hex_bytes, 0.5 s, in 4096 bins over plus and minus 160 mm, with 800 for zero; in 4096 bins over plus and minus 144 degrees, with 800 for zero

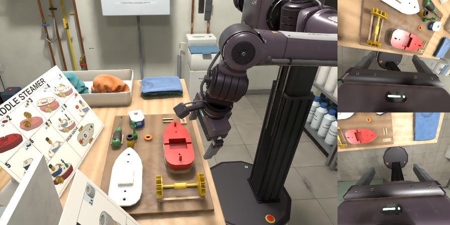R 126 177 944, 0 100 0, -7 0 100, 110. L 84 407 533, -15 91 38, -27 -41 87, 110. Base. Camera 615, 0 53 85, 100 0 0

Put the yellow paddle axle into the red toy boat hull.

80080080080080080000091E84E9D98537CB859000800800800
